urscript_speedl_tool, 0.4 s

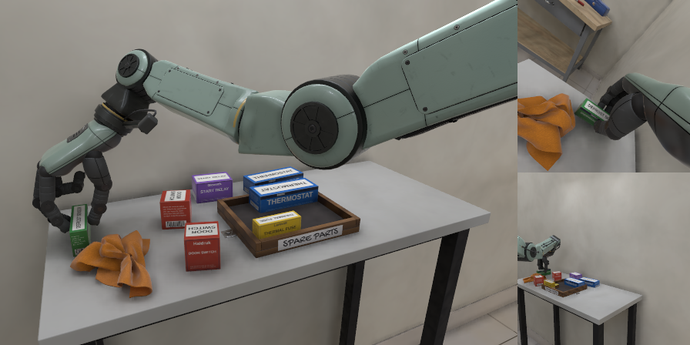R -300 293 565, -3 100 -1, -91 -4 -40, 23, tips 20 34 148, 30 76 150, 8 76 150, -13 48 79. Camera 339, 0 35 94, 100 -1 0

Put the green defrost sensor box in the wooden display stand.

speedl(in_tool([-0.001, 0.002, -0.090, 0.00, 0.00, 0.00]), a=5)
rq_move(241)
set_thumb([0.001, 0.013, -0.004])
set_index([0.001, -0.009, -0.001])
set_middle([-0.001, -0.008, -0.003])
set_ring([0.000, 0.000, -0.008])
